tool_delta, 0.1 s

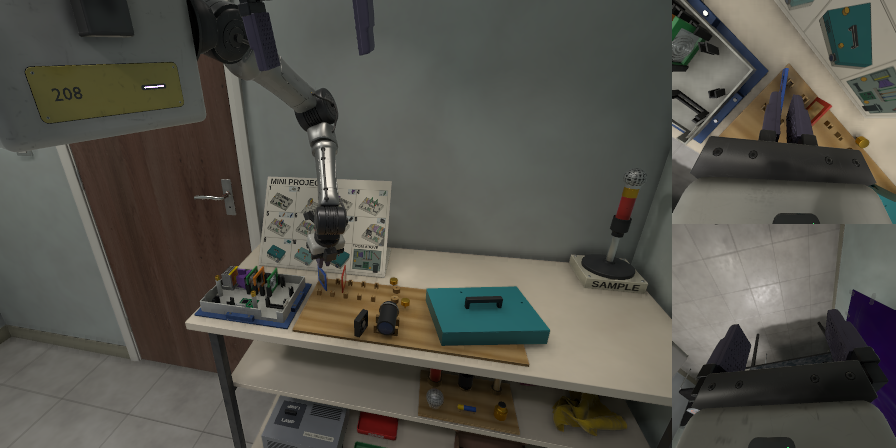R -21 -11 411, 13 99 8, 97 -11 -24, 94. L -59 534 934, -17 90 41, 93 0 37, 11. Base. Camera 640, -2 41 91, 100 4 0

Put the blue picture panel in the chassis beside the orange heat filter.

L501499513499499500507 B500500500
